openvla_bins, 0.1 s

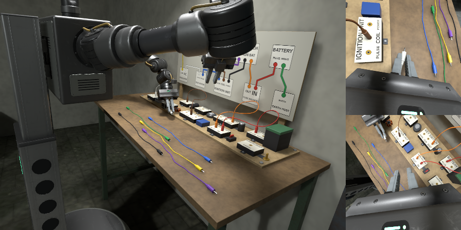R 150 -138 854, -13 62 77, 99 2 15, 20. L -10 -25 1184, 18 92 -35, -95 7 -31, 11. Base. Camera 415, 6 -94 -33

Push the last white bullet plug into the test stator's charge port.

128 128 128 128 128 128 46 128 116 128 147 144 127 0 128 128 128
